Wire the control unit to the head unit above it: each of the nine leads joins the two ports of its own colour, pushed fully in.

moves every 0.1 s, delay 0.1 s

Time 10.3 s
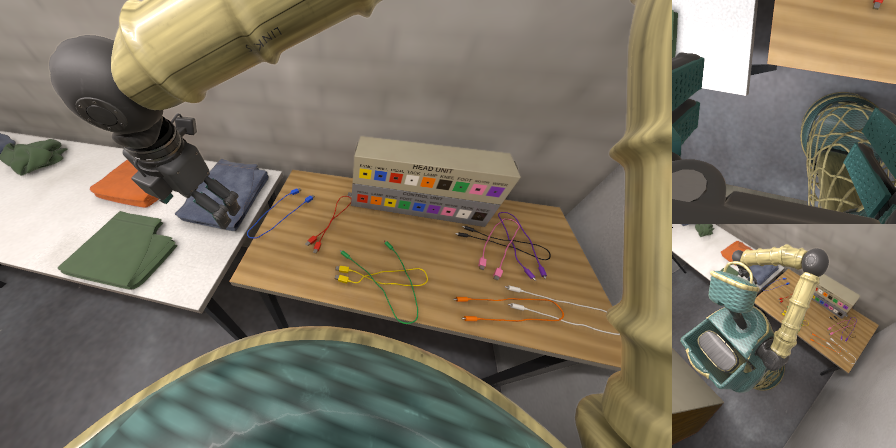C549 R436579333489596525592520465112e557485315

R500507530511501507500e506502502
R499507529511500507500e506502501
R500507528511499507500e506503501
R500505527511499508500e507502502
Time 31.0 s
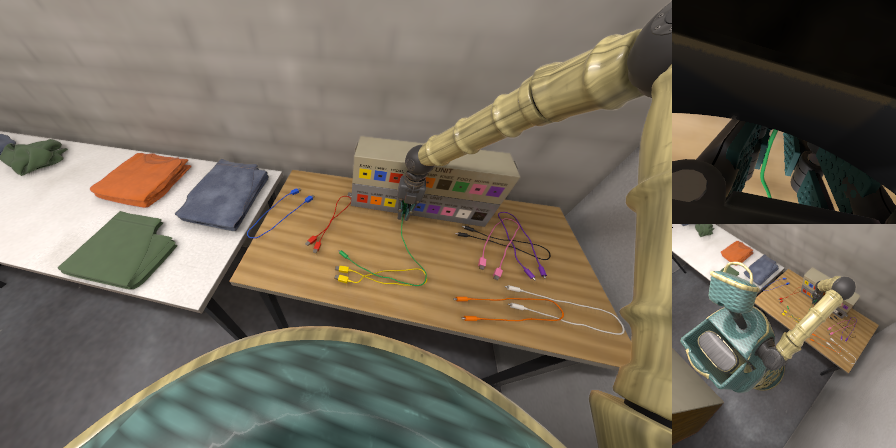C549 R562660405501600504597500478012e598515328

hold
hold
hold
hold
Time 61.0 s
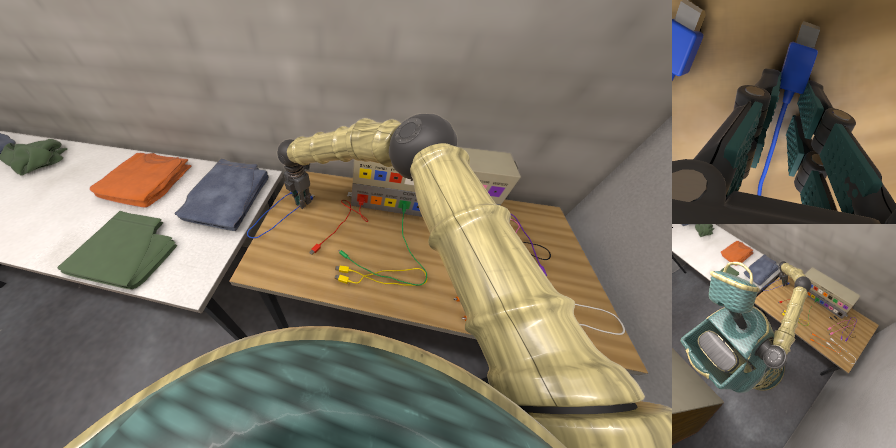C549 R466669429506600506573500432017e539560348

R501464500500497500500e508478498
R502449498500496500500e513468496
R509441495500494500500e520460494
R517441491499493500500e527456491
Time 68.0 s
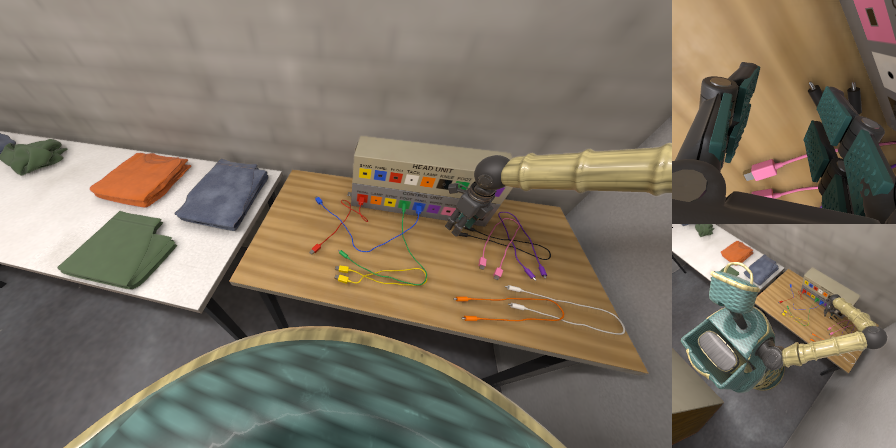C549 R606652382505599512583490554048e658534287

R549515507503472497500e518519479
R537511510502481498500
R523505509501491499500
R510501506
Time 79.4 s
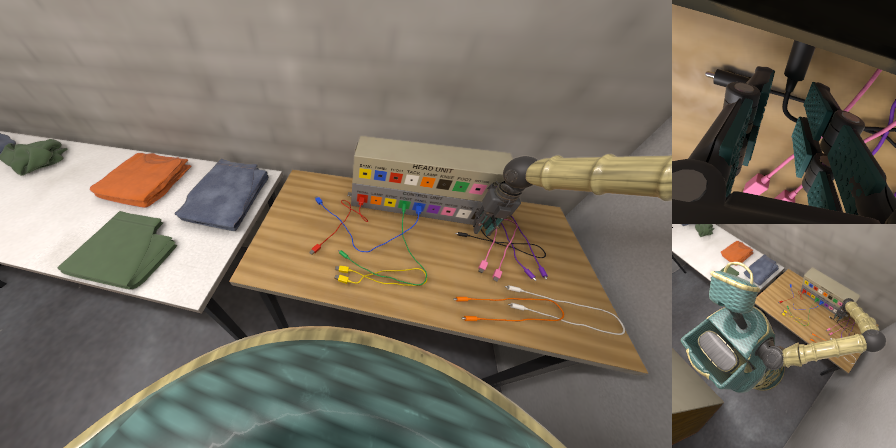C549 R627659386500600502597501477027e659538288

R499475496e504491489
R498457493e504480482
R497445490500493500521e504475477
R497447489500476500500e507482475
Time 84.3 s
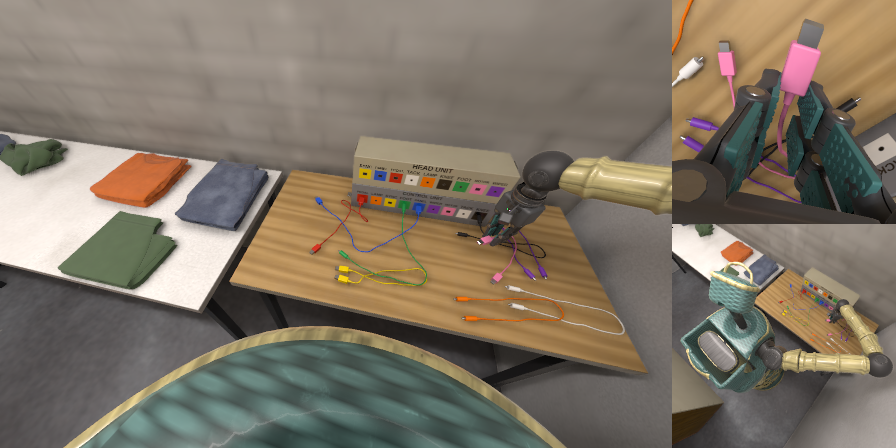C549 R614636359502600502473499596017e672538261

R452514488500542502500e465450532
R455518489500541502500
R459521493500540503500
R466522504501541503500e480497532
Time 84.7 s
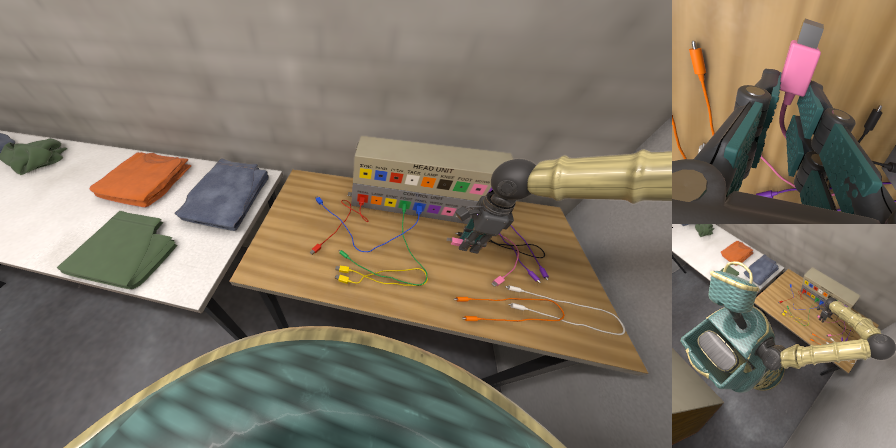C549 R594640354500600501535499594017e660520274

R473521514502542502500e481501532
R497511528502544502500e488501520
R523501539503546502500e495499507
R535503544503547501500e495502508
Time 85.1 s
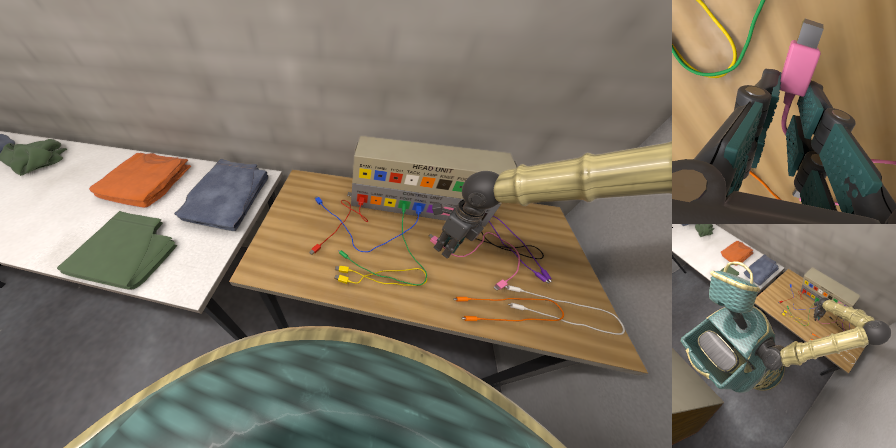C549 R584649360498600503584500554017e651519287

R533511546503546500500e489505518
R524520547503539499500e485510527
R516524543503529499500e483513530
R510522530502516499500e487514524
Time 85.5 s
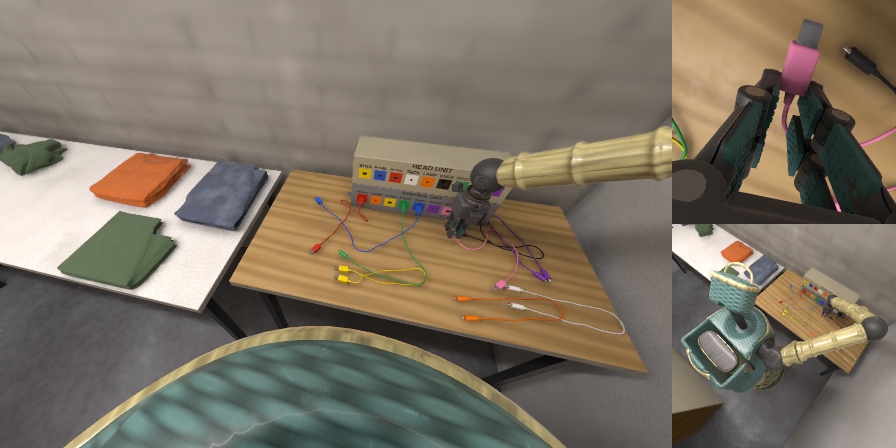C549 R597653379500600507600500491017e647521294

R507515518e494512514
R503507508
R500502503
R498499501
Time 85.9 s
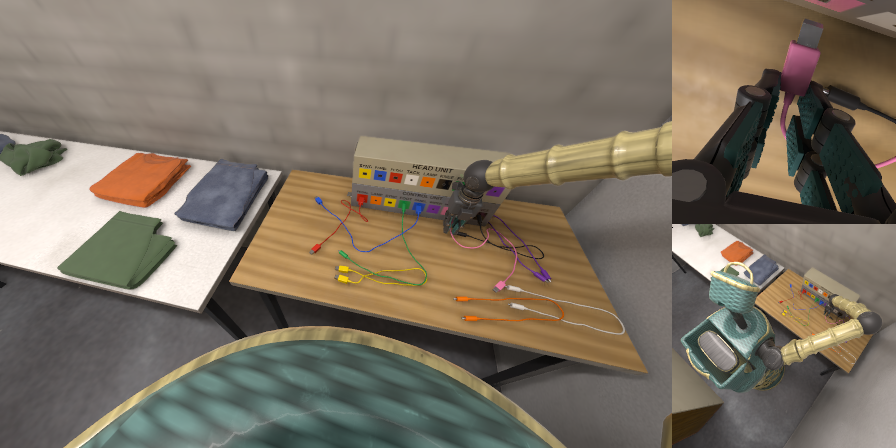C549 R600660388502600509597500477017e643526302

hold
hold
R500500501499500500500
R501499502496501501500
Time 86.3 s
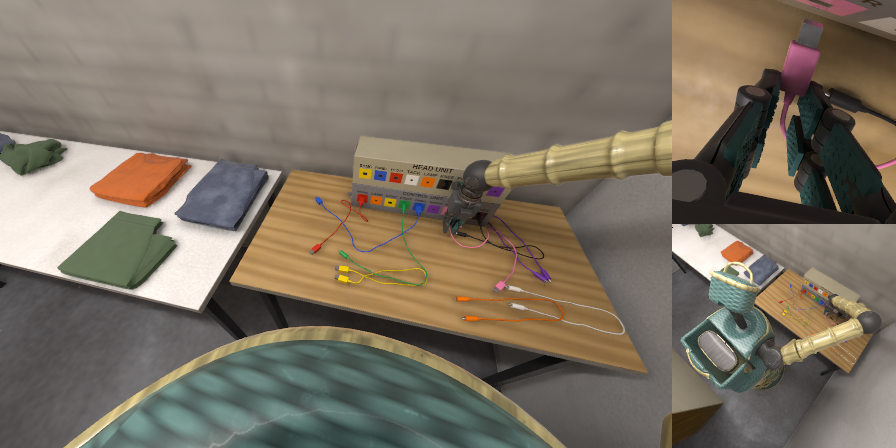C549 R600660389502600509597500477017e643526302

R501498504494501502500
R500498505493500502500
R500499504493500501500
R500499505
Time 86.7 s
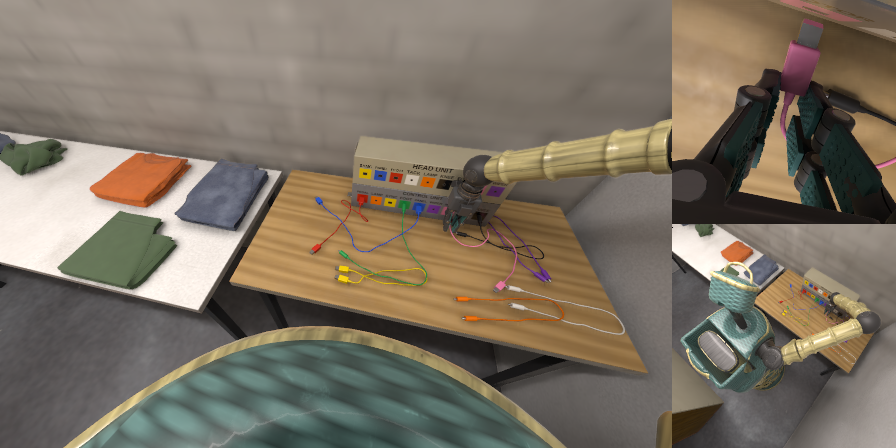C549 R601660390500600501597500477017e643529304

R501500506
R501500505
R501500505502500500500
R501501506507500499500
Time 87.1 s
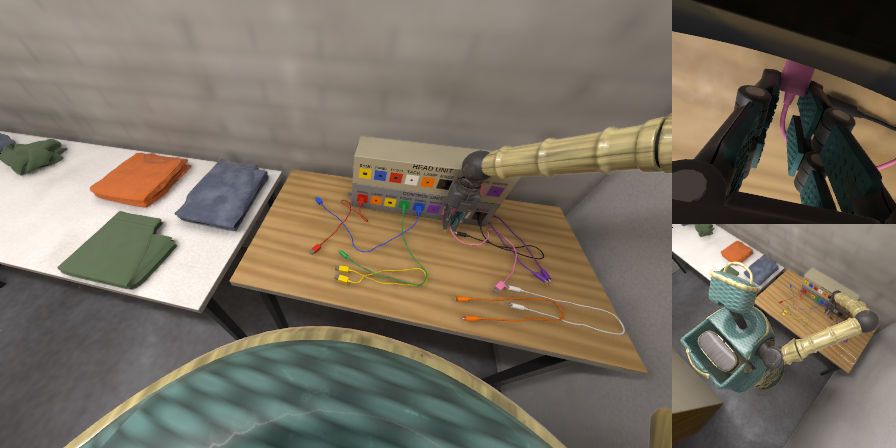C549 R601659392500600498597500477017e642531306

R500500506510500498500e501492495
R500497504507500498500e501494496
R500494505
R500492505
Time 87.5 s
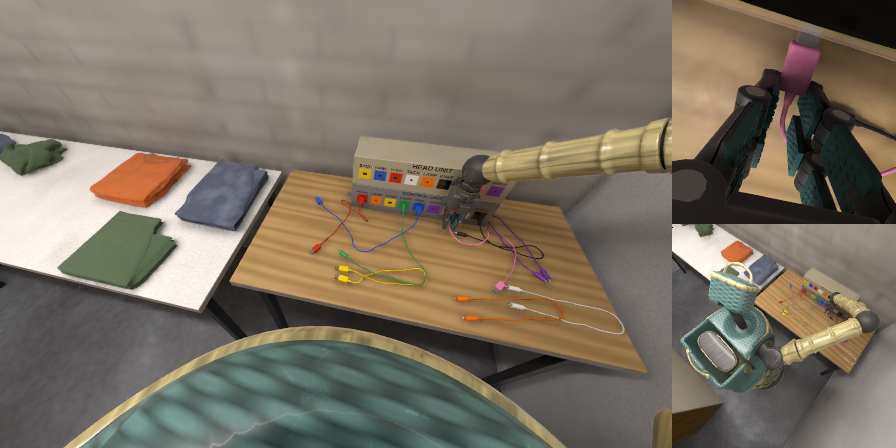C549 R601660393501600505597500477017e642529305

R500491505
R500494505
R500496505
R501498505
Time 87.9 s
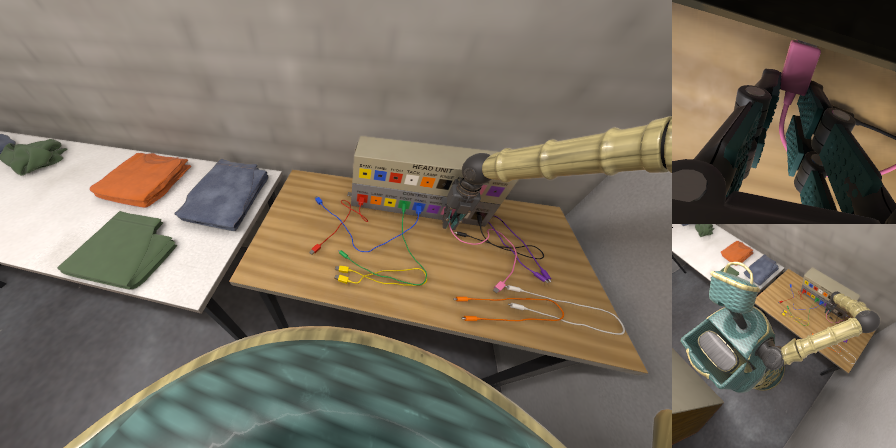C549 R601660393501600505597500477017e642529305

R501499506
R502499508
R502499510
R502499512
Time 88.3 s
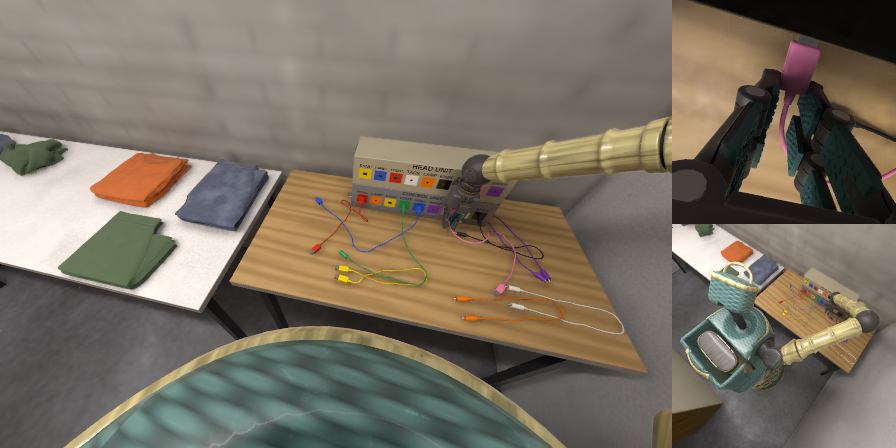C549 R601660394501600506597500477017e642529305

R502498513
R502498514
R503499515
R503499517
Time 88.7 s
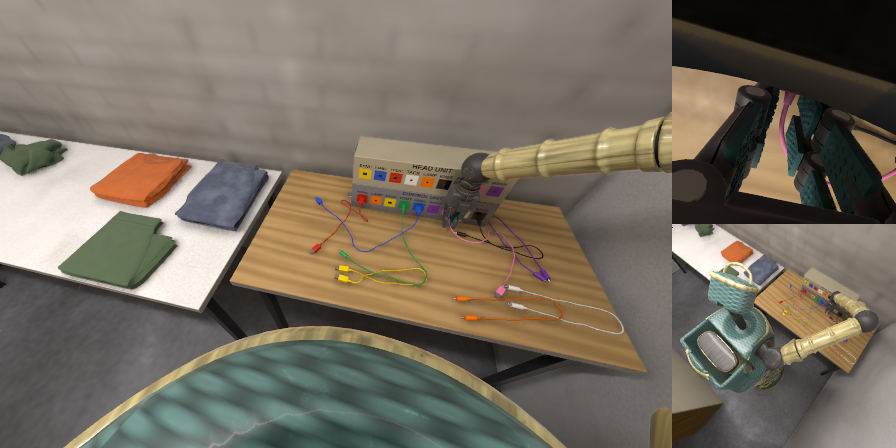C549 R602660396501600504597500477017e641530307

R500502502500500500500
hold
hold
hold
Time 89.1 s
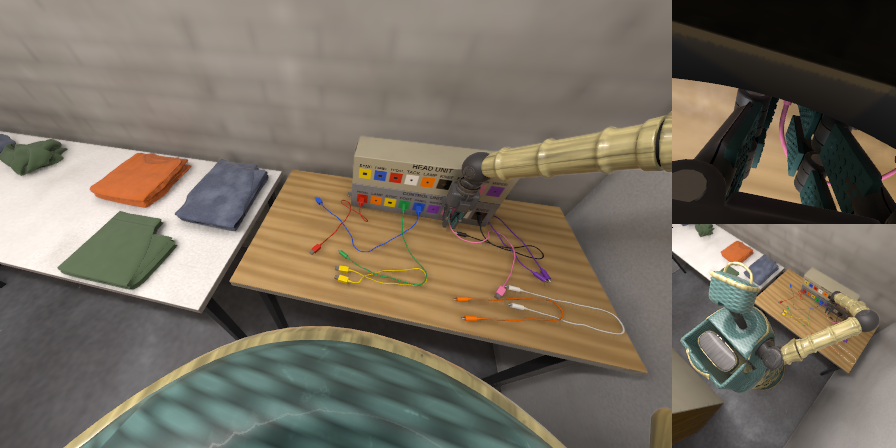C549 R601660395501600504597500477017e641529305

hold
R500502502
hold
R500502501
R500502500500500500515
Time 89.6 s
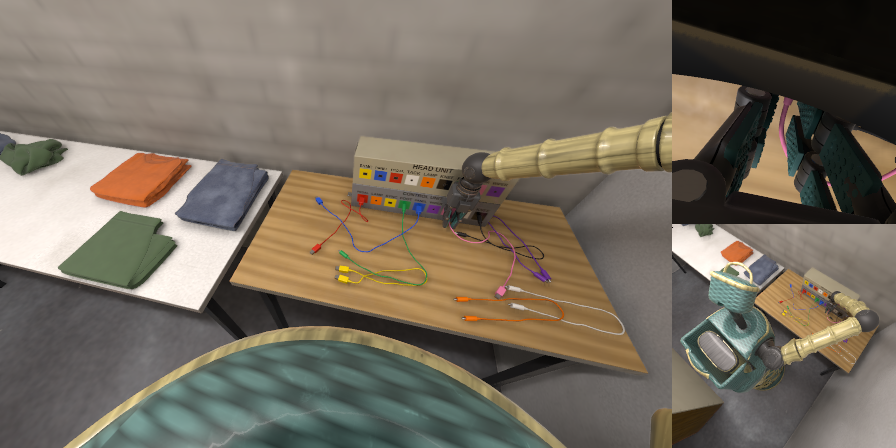C549 R602660395501600504597500477017e641529306

R499502499
R499501499
R499498499
R499493498
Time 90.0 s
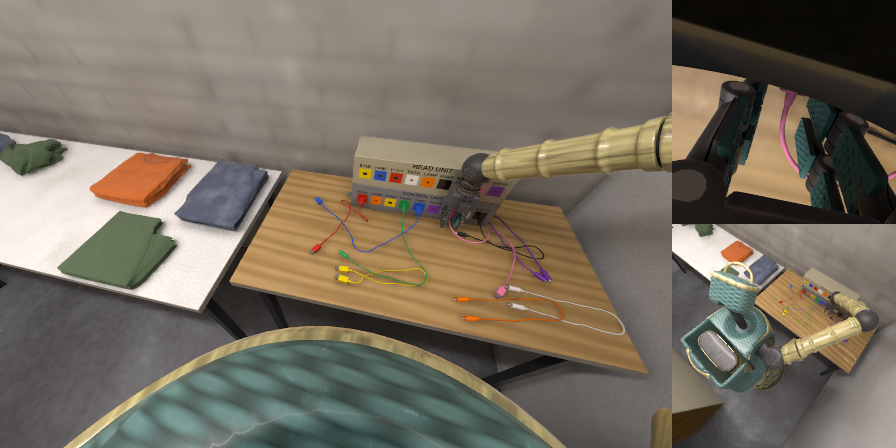C549 R601660394501600504597500477032e641529305

R499486498e503494494
R499473497e504486488
R499456493e505476481
R502445488500506500516e506469474
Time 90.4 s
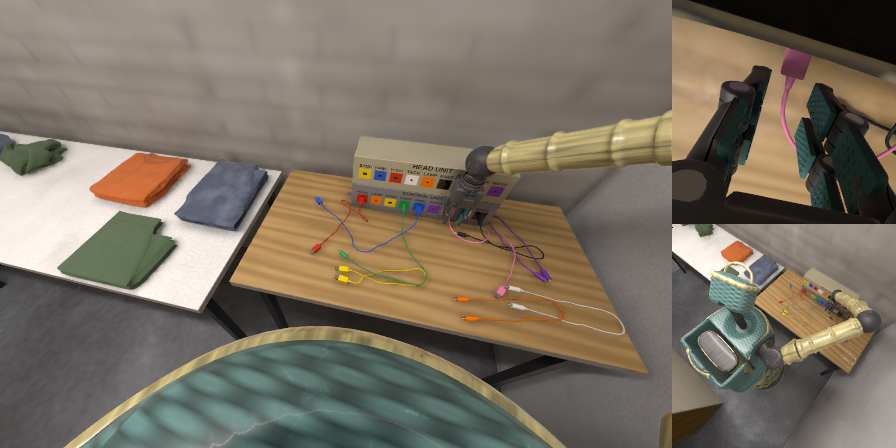C549 R601652393501600504597500477032e642526302

R509444484500518500500e505465469
R518455479500529500500e504467468
R530471474500538500500e506472467
R538490471499543499500e506479471
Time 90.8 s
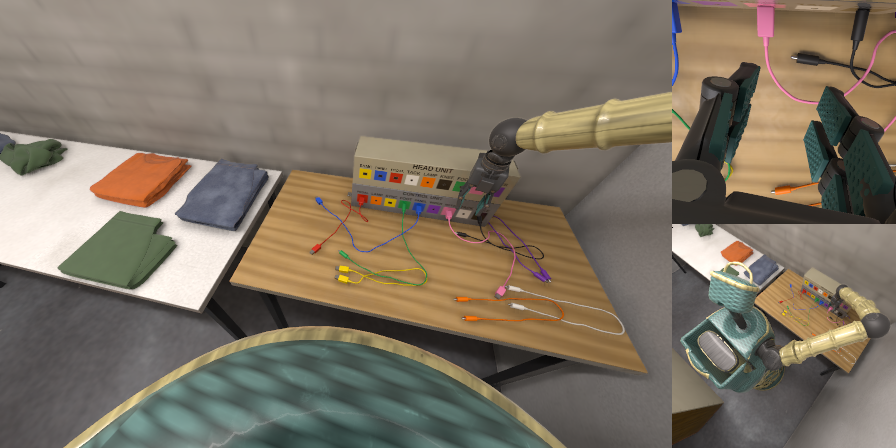C549 R607630385502600505585501448048e645511290

R541508471499544499500e505487479
R541520474500544499500e504493487
R540525475500544499500e502496492
R539527475500544499500e501497496
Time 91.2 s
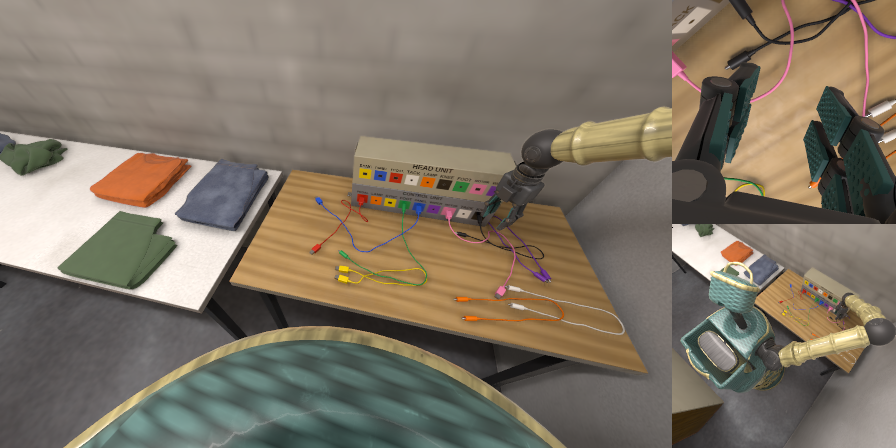C549 R624635373505600502535500406048e647505279

R538528475499544499500e500499499
R538527475499544499500e500500501
R537528475500543499500e500502501
R536528475500542499500e500503503
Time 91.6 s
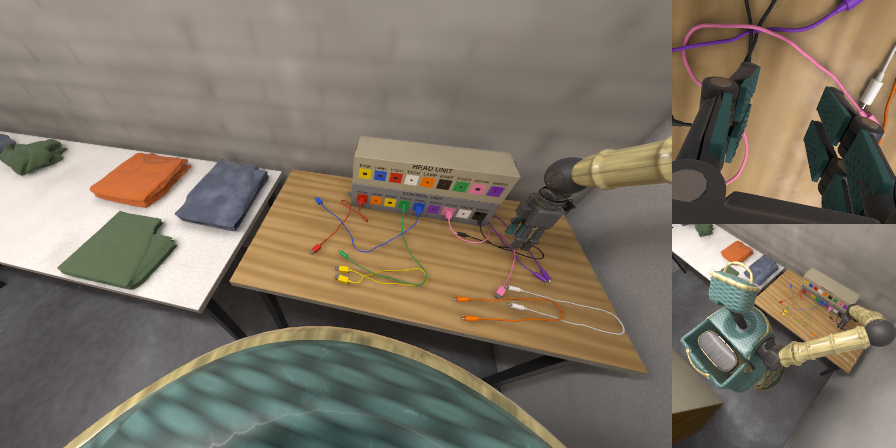C549 R639645364506600498477499403048e648505278

R534527475499541499500e501506504
R529523478499534499500e502506504
R521518484500520499500e504506501
R512511490500509499500e503504500
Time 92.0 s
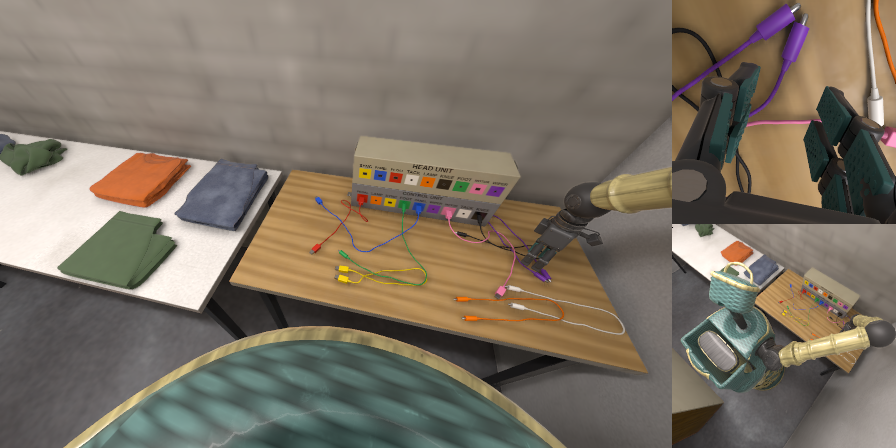C549 R654657353504600494426499432048e649507279

R504504495e501502500
hold
hold
hold
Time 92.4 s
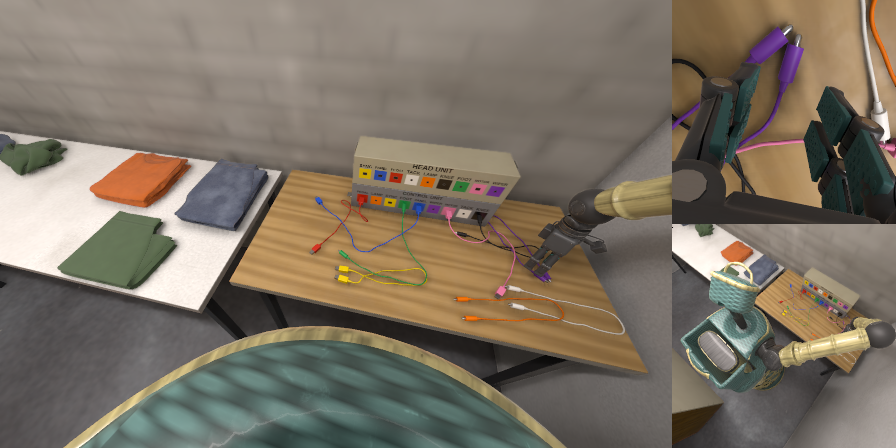C549 R657660351504600494421500439048e650509279

R499504501500500499474
R499508502500501499500
R499515503
R499519503500501500500
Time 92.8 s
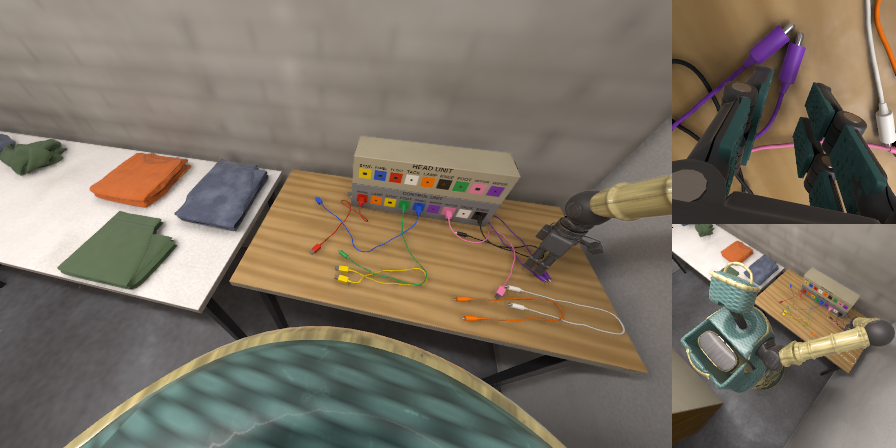C549 R657663351505600494421500439021e649509281

R500517501500501500500e501512510
R500511500e502508505
R499505500e501504502
Re500501501
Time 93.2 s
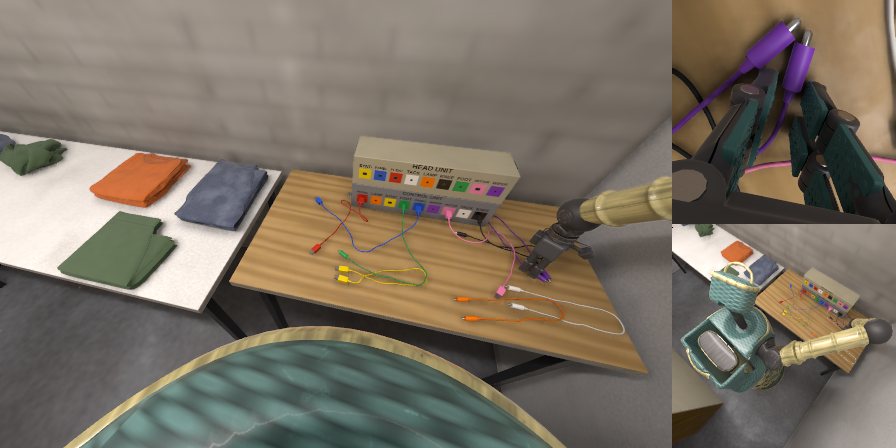C549 R657669352505600494420500440022e649514285

hold
R499500500500500500478
hold
hold
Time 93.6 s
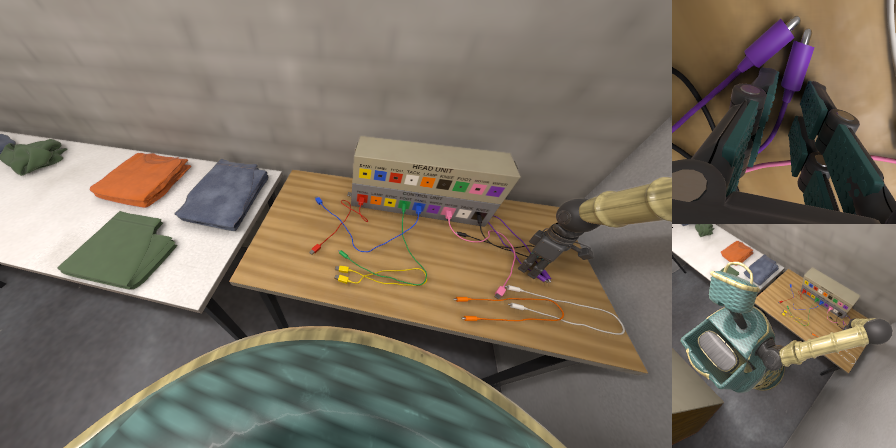C549 R657669352505600494420500440016e649514285

hold
R500500500
hold
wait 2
R499491500500499500500
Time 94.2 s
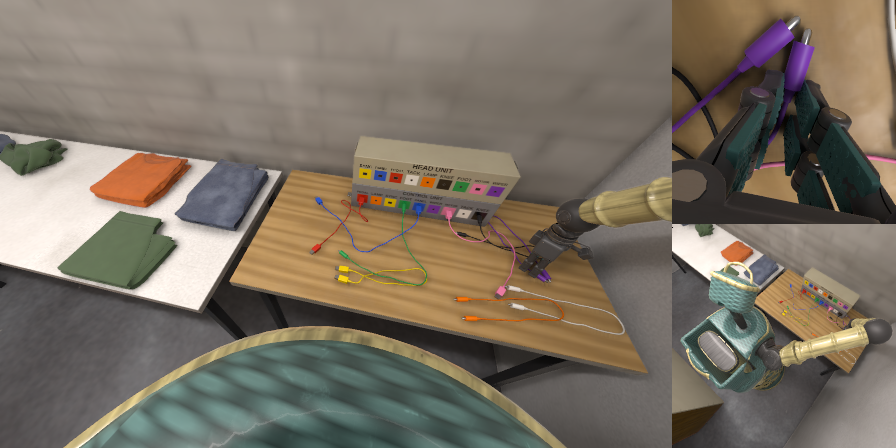C549 R657669352505600494420500440013e649514285

R499480500500497500500
R497463499500488500500e502480477
R493450497499477500500e504475466
R480446492499470500500e500470463
